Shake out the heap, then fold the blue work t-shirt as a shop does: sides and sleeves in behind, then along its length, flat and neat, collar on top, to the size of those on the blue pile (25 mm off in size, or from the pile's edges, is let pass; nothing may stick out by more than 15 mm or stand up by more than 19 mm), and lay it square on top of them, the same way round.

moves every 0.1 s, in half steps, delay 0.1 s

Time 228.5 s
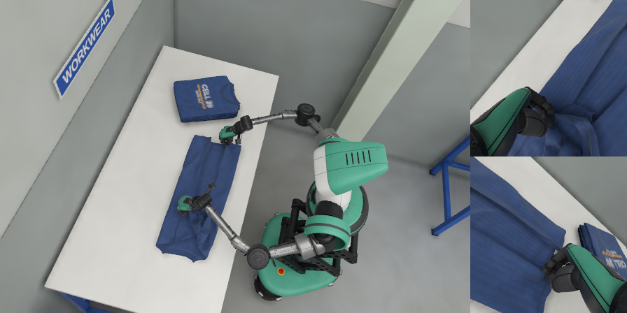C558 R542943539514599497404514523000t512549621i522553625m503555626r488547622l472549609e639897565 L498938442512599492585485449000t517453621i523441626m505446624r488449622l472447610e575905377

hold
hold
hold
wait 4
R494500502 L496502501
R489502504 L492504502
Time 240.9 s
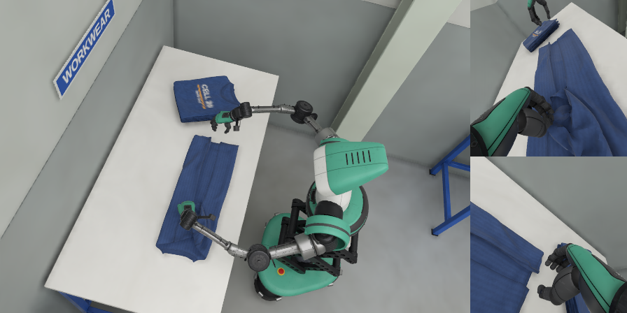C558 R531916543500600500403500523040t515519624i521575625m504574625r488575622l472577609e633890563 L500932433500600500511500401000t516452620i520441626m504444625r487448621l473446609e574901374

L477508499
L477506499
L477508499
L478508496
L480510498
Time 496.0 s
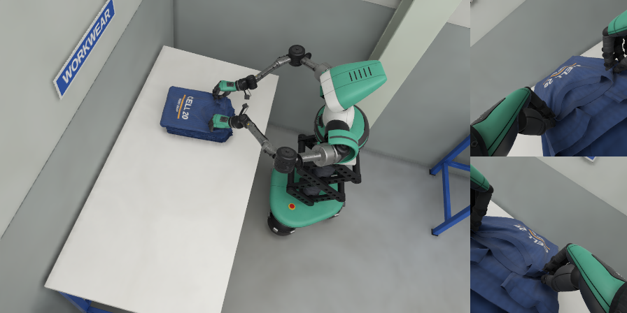C558 R525930607453588492412453499000t515539626i522552626m503552627r487547622l472549609e634891666 L521928560468594515592535481000t513460625i520449626m504452626r487453622l473451609e601869476

hold
hold
Ri499480491
L503498501
hold
hold
Rt504534483
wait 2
R503492501501500502500e501492504 L502492499499500504500
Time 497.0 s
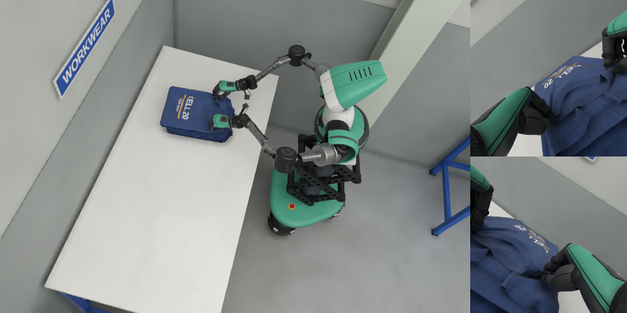C558 R525930607453588492412453499000t515540625i522552626m502550626r487547622l472549609e634891666 L521928561468594515592535481000t513458625i520448626m503452626r487453622l473451609e601869476

R505486503501500504500e504492505 L504486499500500508500
R507482502500500508500e506494506 L506482498502500512500
R506480500500500508500e509498508 L506480500502500514500
R506482500500500508500 L508484500500500513500
R505482503500500508500 L506482498500500513500m502510495
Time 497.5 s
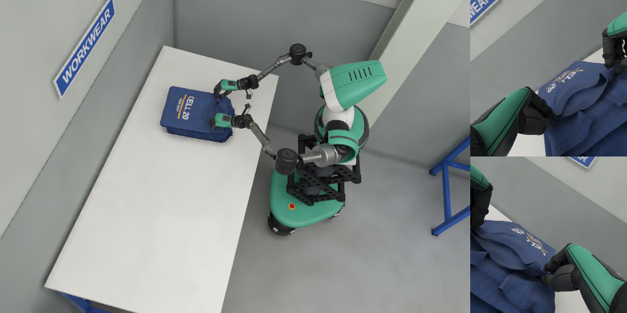C558 R526926607449586492414449499000t515540625i522552626m502550626r487547622l472549609e636890668 L522924561460590515589542481000t513458625i520448626m503452626r487453622l473451609e602869475

R505482503500500508500 L506482498502500512500e504496492
R505484503502500506500 L506484500502500512500
R504488501501500504500 L504488501
hold
L500500500501500502500
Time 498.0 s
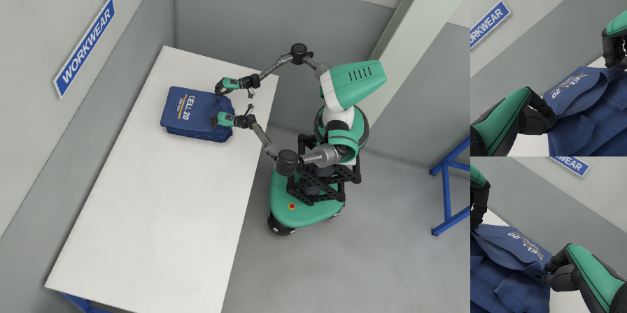C558 R527923607444583493417444499000t515540625i522552626m502550626r487547622l472549609e637890669 L523920560453587516585550481000t514458625i521448626m506452626r487453622l473451609e603869473

hold
hold
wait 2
R505490503499500503500 L506490500501500502500
R509482503499502504500 L512480498502498506500
R513474502499504504500 L518474498504498507500
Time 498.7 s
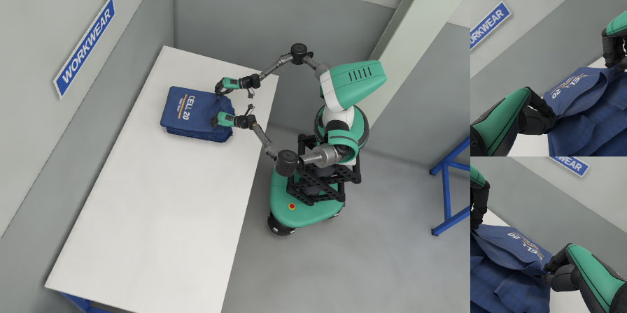C558 R527922608444583493417444499000t515540625i522552626m502550626r487547622l472549609e638890669 L523920560452586516584551482000t514458625i521448626m506452626r487453622l473451609e603869472

R515474502499504504500 L518474498504498507500
R513474502497502505500 L516476499504500507500
R511478503497502505500 L516476497502498508500
R511480503499504504500 L516480497502498508500e506492492
R515480502499504504500 L516480499502498508500
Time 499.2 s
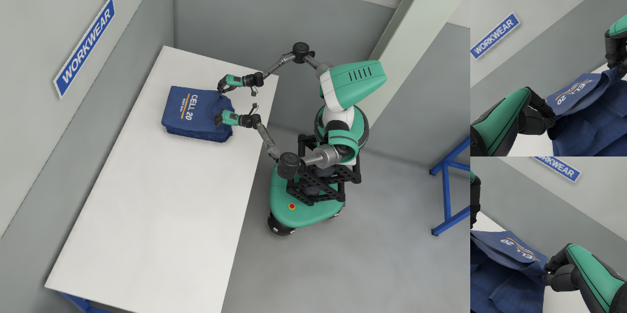C558 R530916608440580493420440502000t515540625i522552626m502550626r487547622l472549609e640890671 L527914560447583518581556484000t514459625i521448626m506452626r487453622l473451609e604869469

R515484502499502504500 L518486498502500506500
R517492501499500504500 L520490498502500506500
R515498502501500504500 L520496498
R517500501501500504500 L518498498501500504500
R517498501499500504500 L519500500502500506500
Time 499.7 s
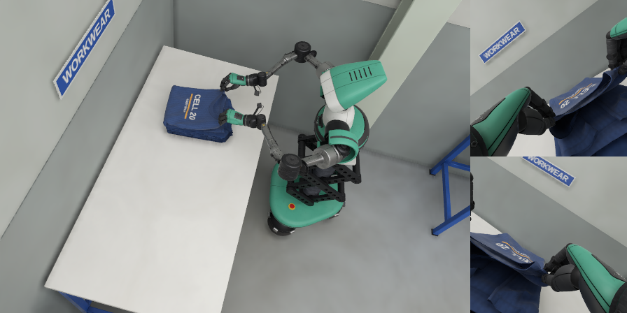C558 R533913609437578494422437503000t515540625i522552626m502549626r487547622l472549609e643890673 L532911560442579519578560486000t514459625i521448626m506452626r487453622l473451609e606868467

R518498503 L521500500502500506500
R517500501499500504500 L520500498502498506500
R515504502 L518502498
R515508502 L516506499501500504500e501500497
R513508502501502502500 L516510499
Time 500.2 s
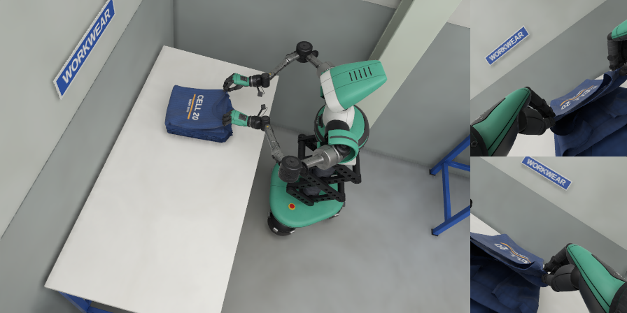C558 R537913609435576493424435503000t515540625i522552626m502549626r487547622l472549609e646891675 L536912559439577520576564487000t514459625i521448626m506452626r487453622l473451609e606870465

R513512500 L515512500499500503500
R510514499501500502500 L514514498501498502500
R508516500 L513514500501500504500
R511514501 L513516500
R513514500501500502500 L512516498501500502500
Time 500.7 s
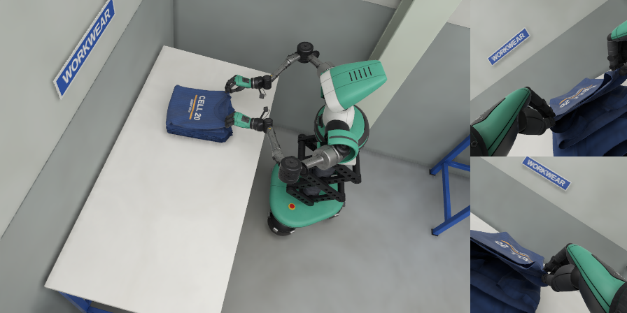C558 R540916609434575494425434503000t515540625i522552626m502549626r487547622l472549609e648892675 L540915559437575520574566487000t514459625i521448626m506452626r487453622l473451609e606871465

R511514501 L514514498
L510508499501500502500
R502504499
R502500499
hold
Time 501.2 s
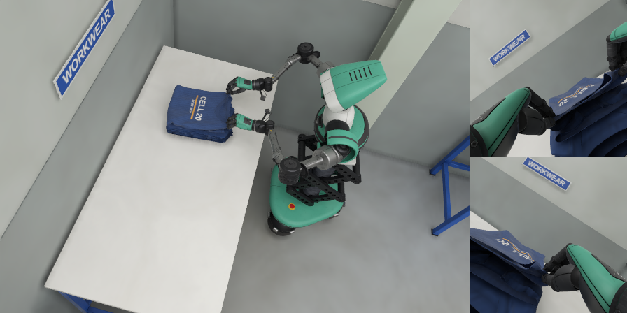C558 R542919609433574494426433503000t515540625i522552626m502549626r487547622l472549609e649893676 L542917559436574521573567487000t514459625i521448626m506452626r487453622l473451609e606873465

hold
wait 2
R504506499 L504506499
R510514499499500503500 L510512497501500502500
R514518498499500504500 L513518496501498504500
R514518498 L514518498e497506503
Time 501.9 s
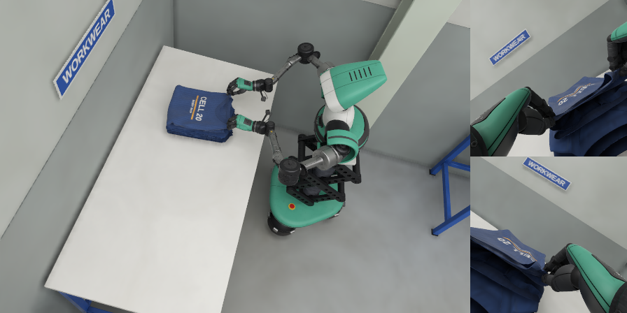C558 R543921609433574494426433504000t515540625i522552626m502549626r487547622l472549609e650894676 L543919559436573521573567488000t514459625i521448626m506452626r487453622l473451609e606874465

R512518498501500504500e503502501 L512518498499500504500
R510518499 L512516498499500504500
R510518499499500504500 L511516496501500504500
R510520499 L511518496501500504500
R510520499501502504500 L510518497
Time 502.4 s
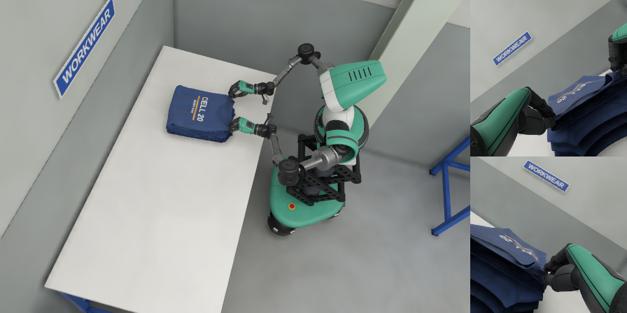C558 R546926609430571494428430504000t515540625i522552626m502549626r487547622l472549609e651896676 L545924558433571521571570488000t514459625i521448626m506452626r487453622l473451609e606877465

R508520500501502504500 L508516500501500504500
R508520498 L508516500
R506518500499500503500 L508516498501498504500
R504510501 L504510499
hold
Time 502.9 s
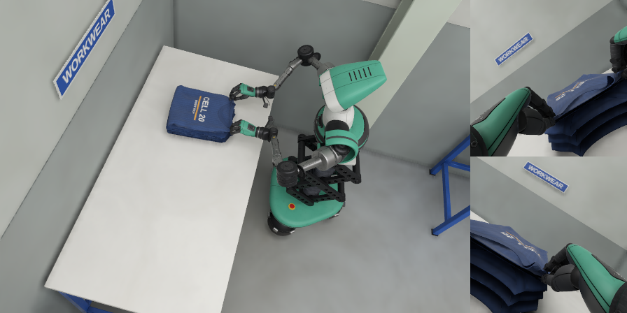C558 R547930608428569494430428504000t515540625i522552626m502549626r487547622l472549609e652898676 L547928558431569521569572489000t514459625i521448626m506452626r487453622l473451609e606880465

R502500499 L500498500
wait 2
R496498501 L496496499t505467484
R492496500t503529487i498483493m503493496l500501500 L490496501t504472487i499516493m498508495r500499500l500499500
R492496500t501512495i499495497m502500498r500506500l499506501 L486496502t502489495i500504497m498500498r500493500l498493500e497492505
R494498500t500503499i500498499m501502499r500505500l499505500 L488498502t502498499i501501499m499496499r500494500l500495500
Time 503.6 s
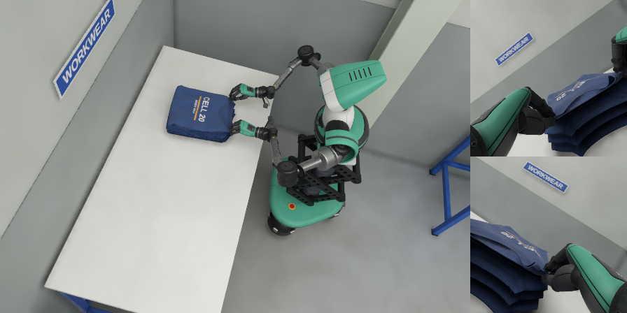C558 R547930609428569494430428504000t515540625i521553626m502550626r487547622l472549609e652899676 L546928558431569521568572489000t514459625i520448626m505452626r487453622l473451609e605881465

R496496499t500495499i501505499m500508499r500510500l500508500 L492498500t502506500i502493500m500490500r500491500l500490500
R496496499t500498500i500501499m501504500r500503500l501503500 L496498499t501503500i500498500m500495500r500497500l501497500
R498494501t500493499i500507499m501508500r500507500l500507500 L498496501t501508500i500493500m500492500r500494500l500494500
R502496499t500497500i500503500m500503500r500503500l500504500 L502494499t500503500i500498500m500498500r500498500l500498500
R510494499t500493500i500507500m500507500r500508500l500507500 L515494500t500507500i500493500m500493500r500493500l500493500
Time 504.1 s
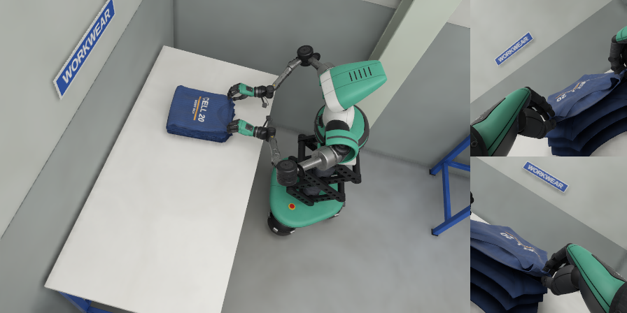C558 R545930609428569494430428504005t515537624i521557625m504557625r487556622l472557609e651899676 L544927558431569521568572489005t515463624i521443625m504443625r487443622l473441609e605880466

R518494497t500497500i500502500m500502500r500503500 L525494499t500502500i500498500m500498500r500497500l500497500
R527494498t500493500i500507500m500507500r500508500l500508500 L532494496t500507500i500493500m500493500r500492500l500492500
R530496497t500489500i500511500m500510500r501509500l500510500 L532494496t500511500i500490500m500490500r500491500l500490500
R522496497t500488500i500512500m500511500r500512500l500511500 L522496497t500512500i500488500m500488500r500491500l501489500e501494497
Rt500492500r500508500l500508500 Li500492500m500492500r500492500l500492500
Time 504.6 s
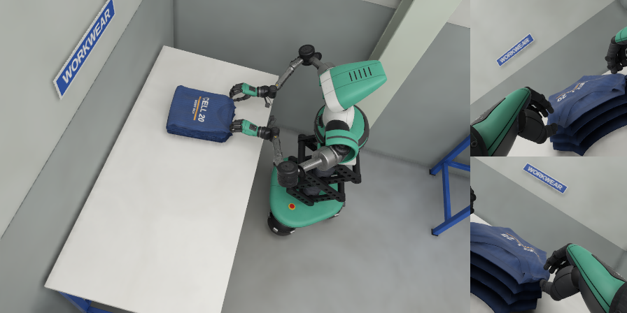C558 R550929608428569494430428504024t515527624i521567625m504567625r487567622l472569609e654898677 L550926557431569521568572489024t515472625i521434625m504433625r487434622l472431609e606880464

Lr500495500
hold
hold
hold
R504486499501500496500 L504484501498502494500
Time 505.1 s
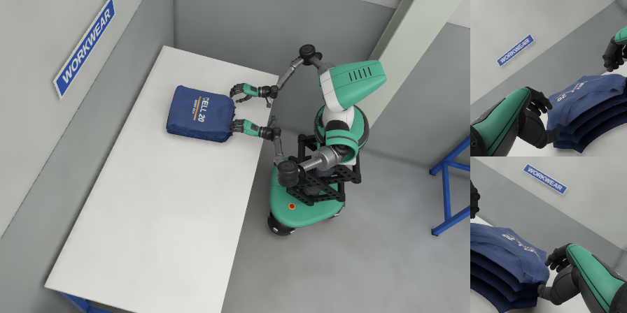C558 R551928608428569494430428504040t515519624i521575625m504574625r487575622l472577609e654898677 L551926557431569521568572489040t515480624i521426625m504426625r487425622l472423609e606879465

R506474500501500489500 L506472500497502490500
R508462500500498487500 L506462500496502489500
R508464498500498487500 L508464500496502487500
R504464499500498487500 L504464499498500486500
R500464500500500485500e495470504 L497466499498500486500
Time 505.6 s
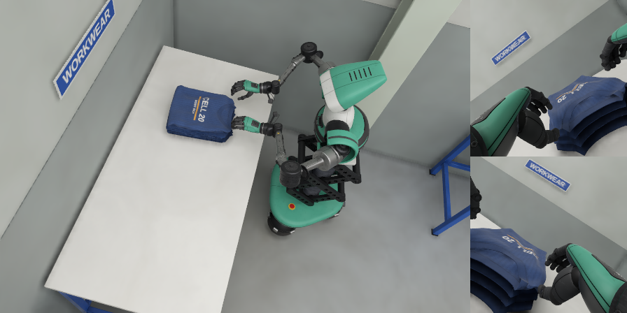C558 R553922608434575494424435503040t515519624i521575625m504574625r487575622l472577609e655894678 L553919557437575520575565487040t515481624i521426625m504426625r487425622l472423609e608875462

R493464504500498479500 L489468497494502481500
R489464504500498473500 L480468496492504475500e511456496
R483464505501498468500 L474468496493504471500e510458499
R480462504501496468500 L467468496492504469500
R478462505500496466500 L465468496492502469500
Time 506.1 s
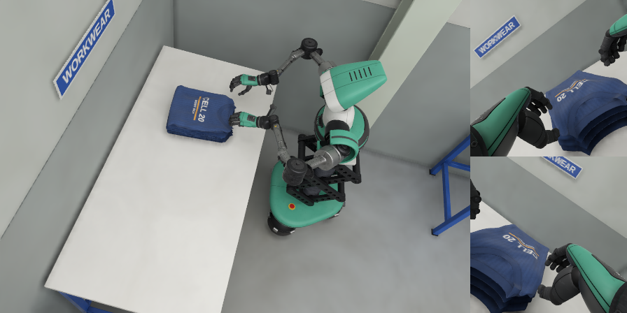C558 R551914609452587494413452502040t515519624i521575625m504574625r487575622l472577609e651887678 L549912556454587517586548483040t515481624i521426625m504425625r487425622l472423609e610866461

R478464505500496466500 L467468496492502469500
R478464505501496468500 L467468496492504469500
R478464505501496468500 L467470494492504469500
R478464505501498468500 L465470496492504469500
R478464505501498468500 L465470496492502469500
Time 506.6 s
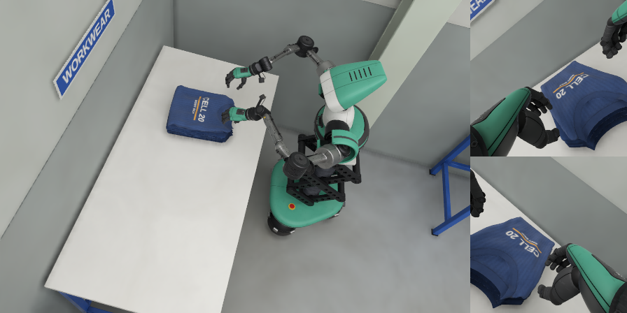C558 R546905610478597493402478499040t515519624i521575625m504574625r487575622l472577609e643880674 L542904555480597512595522478040t515481624i521426625m504425625r487425622l472423609e610859464

R476466505501498468500 L465472496491502469500
R478468505499496471500e460468464 L469474495492502473500
R486478502500498481500 L480482498497502482500e491490526
hold
R502498499500500500500
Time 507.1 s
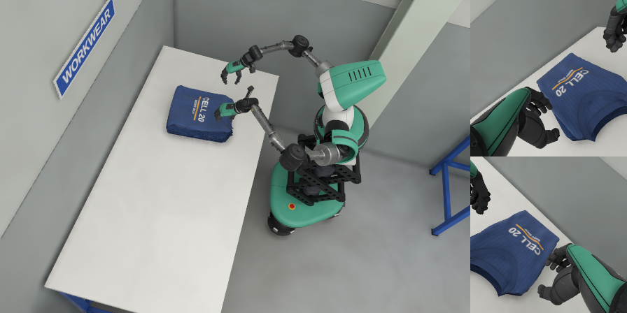C558 R542899611501600493400500497040t515519624i521575625m504574625r487575622l472577609e633873666 L536899554502600507597500475040t515481624i521426625m504425625r487425622l472423609e607856472

hold
hold
B502500500
B507500500
B515500500
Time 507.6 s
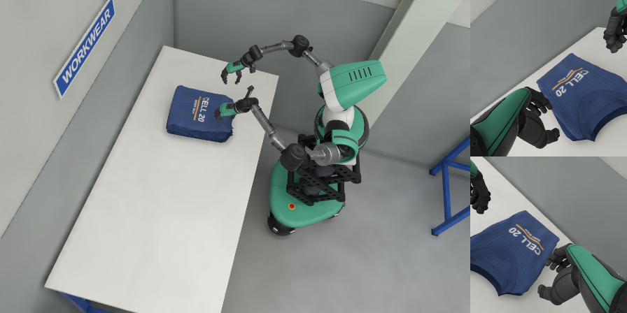C558 R542899611500600493400500497040t515519624i521575625m504574625r487575622l472577609e632873666 L536898554501600507597501476040t515481624i521426625m504425625r487425622l472423609e607855473

B523500500
B529500500
R494502502 B533500500
B534500501
B532500501
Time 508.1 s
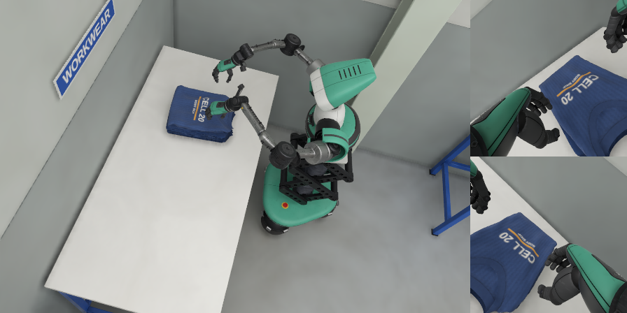C558 R529899613500600493400500497040t515519624i521575625m504574625r487575622l472577609e621873667 L522899556501600507597501476040t515481624i521426625m504425625r487425622l472423609e595855474

B528500500
B523501500
B516501500
L504498499
hold
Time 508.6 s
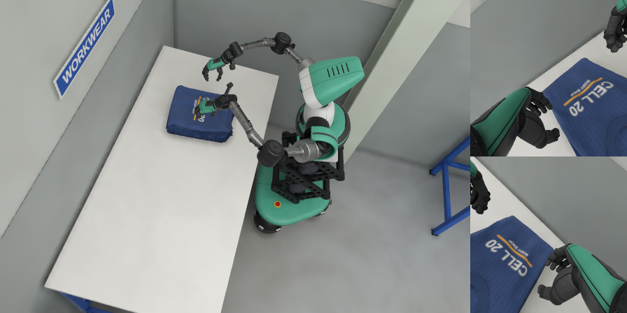C558 R517899614500600493400500497040t515519624i521575625m504574625r487575622l472577609e608873668 L510899557501600507597500476040t515481624i521426625m504425625r487425622l472423609e582855475

hold
hold
hold
hold
Lt504498500i500496500m500499500
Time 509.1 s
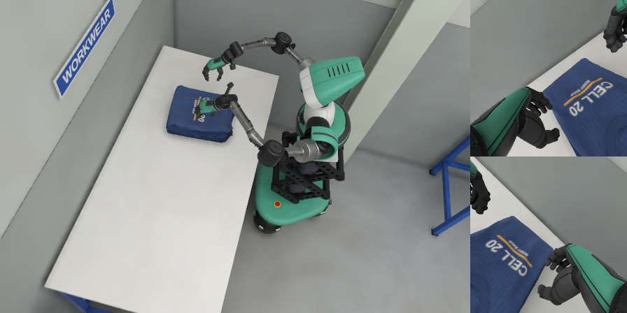C558 R517899614500600493400500497040t515519624i521575625m504574625r487575622l472577609e608873668 L511898557501600507597501476040t515481624i521426625m504425625r487425622l472423609e582855475

Lt529484498i501478499m500487503r500495501l500499500
Lt549463485i503457492m500462501r499475501l497492499
Lt547444468i505442475m500441490r497455494l494480495
Lt519436456m501442479r496444480l490466485
Lt492448461m501466482r496457477l491465480
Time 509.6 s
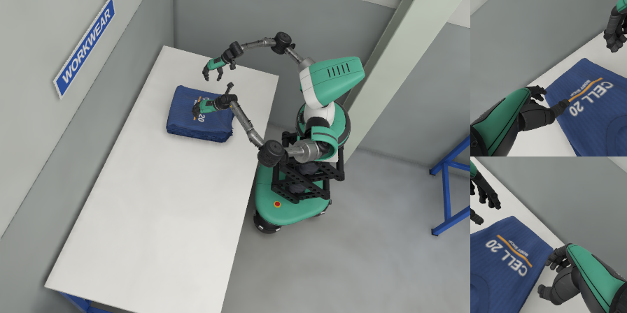C558 R517899614500600493400500497040t515519624i521575625m504574625r487575622l472577609e608873668 L511898557501600507597501476048t570437604i525373611m504376623r485390621l468409607e582855475

Lt484471479i501491491r498477483l495480486
Lt492491493i500495495m500491491r499491491l498492493
Lt495497499r500496496l499495494
Rt505502500i500504500m500501500 Lt497499500
Rt529516498i501520500m500514503r500505501l500501500 Lt497499501i500499499
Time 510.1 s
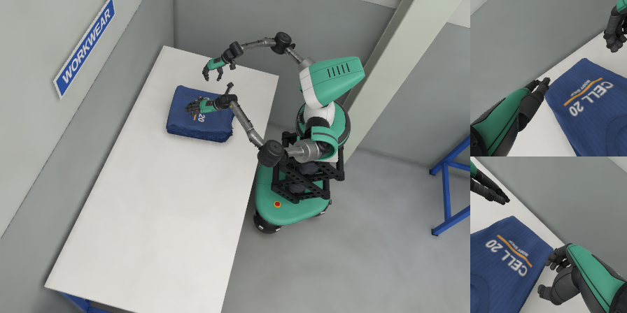C558 R517899614500600493400500497040t515519624i521575625m504574625r487575622l472577609e608873668 L511898557501600507597501476030t558397574i526357597m505347603r482355598l460379587e582855475

Rt549537486i503541493m500540501r499524501l498509499
Rt547556469i505556478m500560490r497545494l493523493 Lt500499500
Rt520563456i504543477m500560476r496556480l491533486
Rt492551462r497543477l492532482 Lt500500499
Rt485530477i501509492m500516486r498523483l495519487
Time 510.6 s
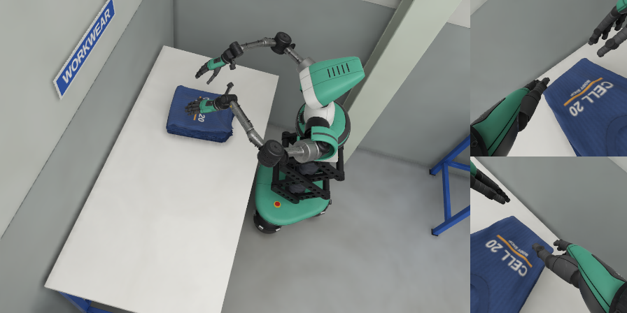C558 R517899614500600493400500497040t571584589i526635605m504643612r484629611l464605600e608873668 L511898557501600507597501476030t557397574i526356597m505347602r482355598l460377585e582855475

Rt490512490i501506493m500506493r499509491l498508493
Rt495504498r500504496l498506493 Lt498499500
R492508500501500504500t497501501r500502498 L492508502499500504500t499499500
R475526499502500514500 L477524507500500513500t498499500
R461542497504502520500 L464540511500500519500t501500500
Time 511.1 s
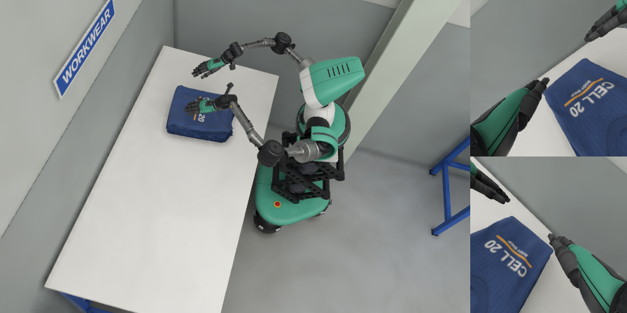C558 R516900614498600494400498497029t556604574i527643597m504653602r483645598l460622585e608873668 L510899557499600507597503476030t556396574i526356597m505347602r482355598l460377585e582855475

R455550497505502522500t501499500 L458546513501500523500t501500500
R455548497505502524500 L458546513501500523500t501500500
R456548499505500524500t499500500 L460544512501498523500t499500500
R458546498503500524500t499501500 L460544512501498523500t501500500e488520516
R460548500503502524500 L462546512501498525500t497499500e487520519
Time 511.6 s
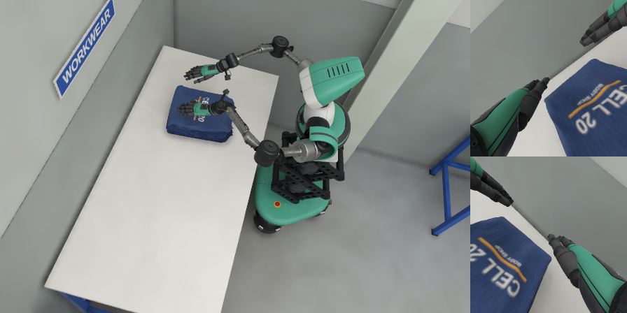C558 R504911613479598498402479497029t556603574i527643597m504653602r483645598l460623585e606879667 L499910560481598507595520476030t557397574i526356597m505347602r482355598l460377585e579861478

R465548501503502522500 L465546509503500522500t495498500
R468548499503500516500 L471546507503500516500t497499500
R471544501500500515500e496520493 L472542504502500514500t501500500
R473544502500500515500t501500500 L476546503502500514500
R478544503500500515500 L478546503504500513500
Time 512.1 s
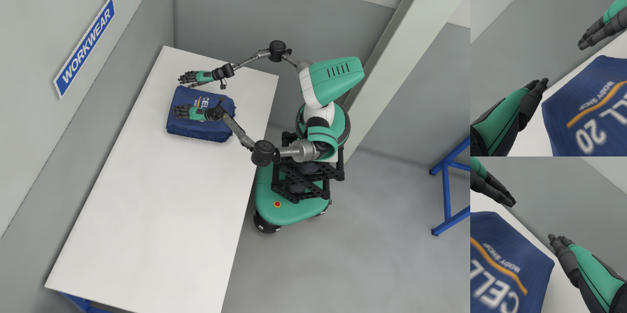C558 R495923613465594499407465497029t556604574i527643597m504653602r483645598l460623585e605886665 L490921562466594508591535477029t555396574i526356597m505347602r482355598l460377585e576867482

R478546503500500513500 L480546504504500511500
R477544501500500513500t497501500 L478544503504500511500
R476544503500502513500t496501500 L478546503504500513500e493536513
R482534503499502511500t497501500 L484536501
R492518500t502499500 L494518500502500506500
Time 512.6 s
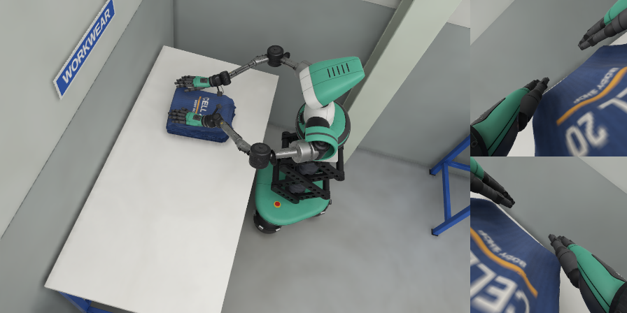C558 R489934614455589499411455497028t554605574i527643597m504653602r483645598l460623585e604893663 L483933563456589511586545478030t556396574i526356597m505347602r482355598l460377585e574876484

Rt502499500
L502498499
hold
R501502502 L500502500
R499516503 L500516500
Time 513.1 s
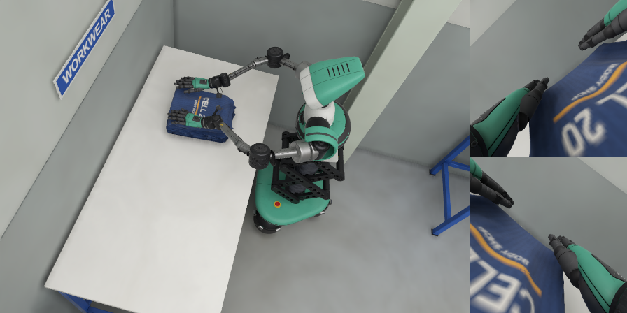C558 R488935614453588499412453498029t555604574i527643597m504653602r483645598l460623585e604895662 L483934563455588512586547478030t556396574i526356597m505347602r482355598l460377585e574878485

R501532502 L500532500
R500542500 L500544500
R500542500 L499540498
R499532498 L502532499
R501522497 L502522499
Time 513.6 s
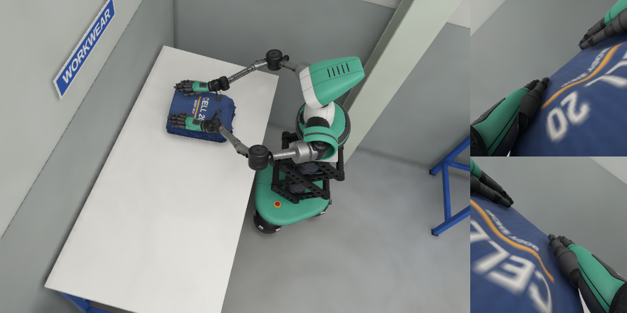C558 R488944614454589499411454498029t555604574i527643597m504653602r483645598l460623585e604899661 L483942563455588512586547478030t556396574i526356597m505347602r482355598l460377585e574883486

R502514499 L500516500
R501514502 L500514500
R500510500 L500510500
R500504500
L502502499
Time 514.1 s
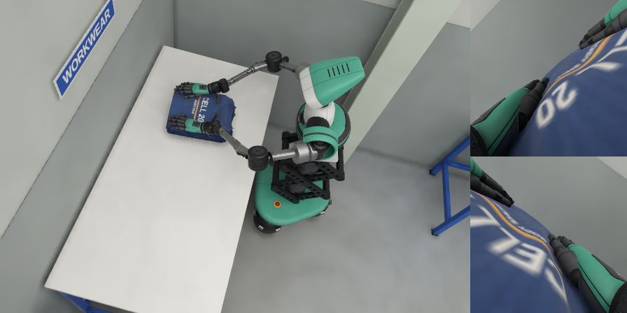C558 R488947614453588499412453498029t555604574i527643597m504653602r483645598l460623585e604901660 L483946563455588512586547478030t556396574i526356596m505346602r482355597l460377585e574886486

Lr500501500e499492503
hold
Li500501501
Lt499500501
Li501501501
Lt500501501
Lt500501500
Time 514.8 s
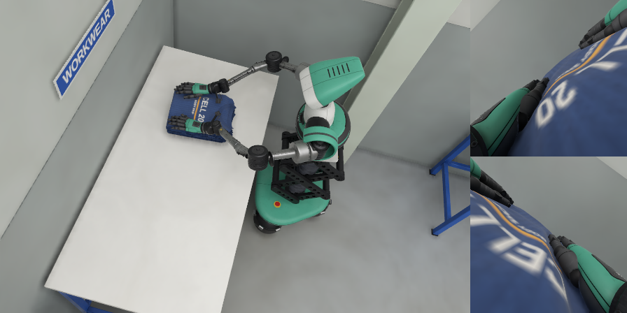C558 R488947614453588499412453498029t555604574i527643597m504653602r483645598l460623585e604901660 L483946563455588512586547478030t555396574i527357597m505346602r483355597l460377585e573885487

L500500500
hold
Lt501500500m499501501
Lt500499500r499500501
hold
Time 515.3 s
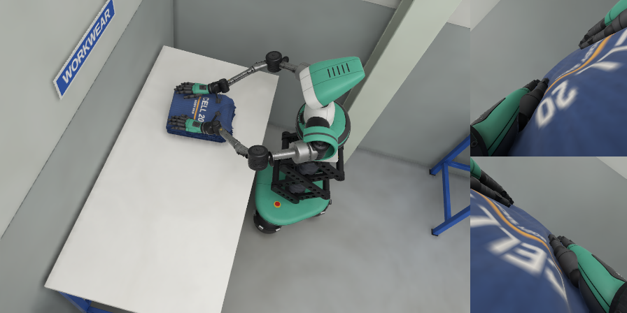C558 R488947614453588499412453498029t555604574i527643597m504653602r483645598l460623585e604901660 L483946563455588512586547478030t555397574i527357597m504347602r482355597l460377585e573885487

R500502500499500498500e498492501 L500502500499500498500r500500501
R502504499 L502504499t500501500i499500500
R502502499501500497500 L502504499499500496500t501501500
R502504499 L502506499
R500502500501500497500 L500504500499500496500i500500501m500501501
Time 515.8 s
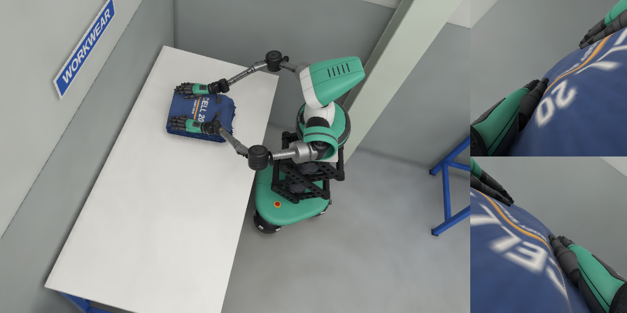C558 R489948614454589499411454497029t555604574i527643597m504653601r483645598l460623585e604900660 L483946563456589511586546478030t555396574i526356596m504346602r482354597l460377585e573885487

Lr500501500
R500500500499500498500 L500504500
Li500500501m501501501
Li500500499m501501502r500501500
Lr500502501
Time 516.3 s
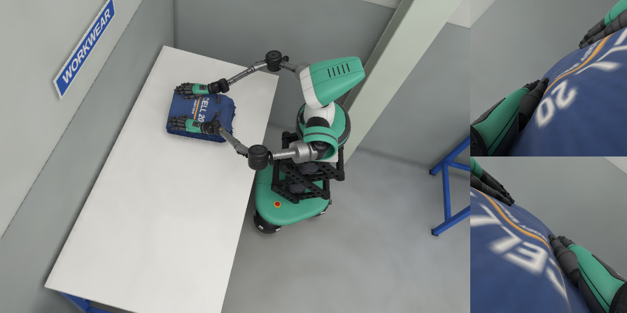C558 R489948614456590499410456498029t555604574i527643596m504653601r483645597l460623585e603900660 L483946563456589511586545478031t556396574i527356596m504346601r482355596l460377585e573885487

Rt501500500
Lm500502502r500502503
Lr500503504
Lr500502503
Lm500502502r500500501
Li500499497
Lt500500501i501499496
